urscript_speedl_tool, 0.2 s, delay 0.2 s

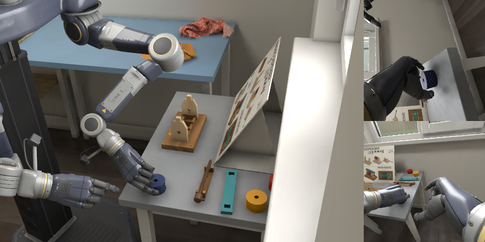R -249 761 804, 42 71 57, 89 -20 -40, 53, tips 15 0 124, 15 93 125, 6 43 74, -10 41 66, -21 40 59. L -134 864 931, 68 71 18, -25 0 97, 47, tips 15 -5 124, 15 -90 126, 6 -44 74, -10 -40 66, -21 -39 59. Base. Camera 895, -3 57 82, 100 5 0

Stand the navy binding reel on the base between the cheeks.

speedl(in_tool([0.000, 0.000, 0.000, 0.00, 0.00, 0.00]), a=5) # right
rq_move(114) # right
set_thumb([0.000, 0.000, 0.000]) # right
set_index([0.000, 0.000, 0.000]) # right
set_middle([0.000, 0.000, 0.000]) # right
set_ring([0.000, 0.000, 0.000]) # right
set_little([0.000, 0.000, 0.000]) # right
speedl(in_tool([0.001, -0.001, 0.001, 0.00, 0.00, 0.00]), a=5) # left
rq_move(158) # left
set_thumb([0.000, -0.014, 0.000]) # left
set_index([0.000, 0.016, 0.000]) # left
set_middle([0.000, 0.000, 0.000]) # left
set_ring([0.000, 0.000, 0.000]) # left
set_little([0.000, 0.000, 0.000]) # left
set_base([0.000, 0.000, 0.00])
